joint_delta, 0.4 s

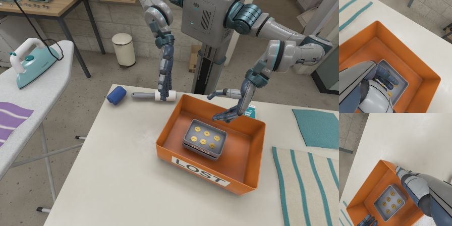R joints 119 6 70 78 -42 -46 141, 550 242 246, -8 95 -29, 52 -21 -83, 27, tips 55 104 74, 26 141 92, 4 150 97, -18 142 92, -40 120 81. L joints 148 94 49 109 67 87 -93, 533 368 207, 45 -72 -53, -29 -68 68, 55, tips 15 -11 122, 21 -82 123, 4 -81 123, -13 -82 119, -28 -84 106. Torso joints 791. Camera 876 474 629, -43 -38 -82, -69 73 2

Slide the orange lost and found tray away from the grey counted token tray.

R513675484646491498450499t500500500i500500500r500500499l501499501 L464336474570395533701480t500489500i500512500m500511500r500511500l500511502
